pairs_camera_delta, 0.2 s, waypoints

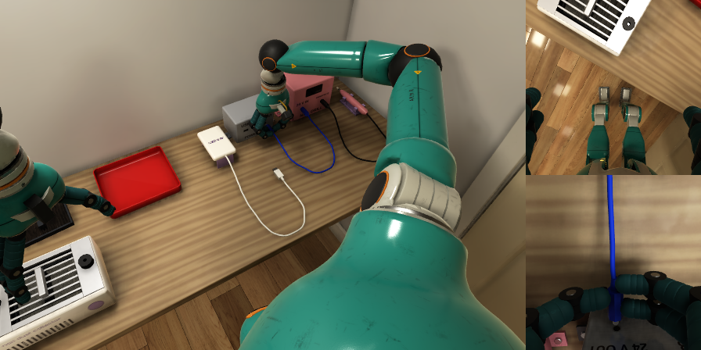R 24 -117 996, -1 64 77, -87 37 -32, 5, tips 0 -11 128, 12 10 129, -12 13 130. L -271 97 496, 0 64 77, 54 -65 54, 126, tips 0 75 145, 12 -74 147, -12 -74 147. Base. Camera 1503, 0 -64 -77

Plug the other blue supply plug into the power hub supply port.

R: position x=-3 y=-3 z=+3 rotation rx=+0.1 ry=+0.0 rz=+0.0 grip=-5 thumb thumb_x=+0 thumb_y=+15 thumb_z=-11 index index_x=+0 index_y=-12 index_z=-7 middle middle_x=+0 middle_y=-14 middle_z=-8 | L: position x=+0 y=+0 z=+0 | base forward=+0 left=+0 turn_left=+0.0
